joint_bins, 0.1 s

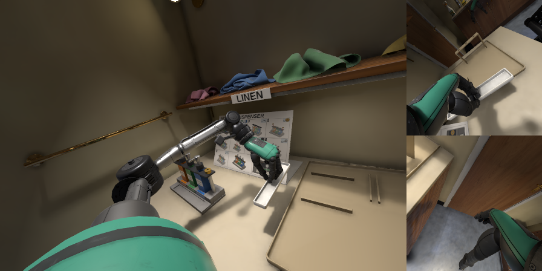R joints 37 54 -10 144 47 -101 46, 448 -217 94, 0 0 -100, 100 1 0, 96, tips 15 -12 123, 21 106 124, 4 106 125, -13 107 122, -28 104 102. L joints 73 90 -48 90 124 -83 -68, 475 438 120, 1 0 -100, -37 93 -1, 0, tips 15 -41 123, 24 -53 125, 6 -53 125, -10 -43 56, -22 -42 51. Torso joints 123. Base. Head 67 9. Camera 176 86 440, 32 91 -27, 88 -39 -27

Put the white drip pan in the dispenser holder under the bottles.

128 128 128 128 128 128 128 255 128 128 128 128 128 128 128 128 128 128 128 128 128 128 128 129 149 123 141 141 131 123 1 128 128 128 128 128 128 128 128 128 128 128 128 128 128 128 128 128 128 128 128 128
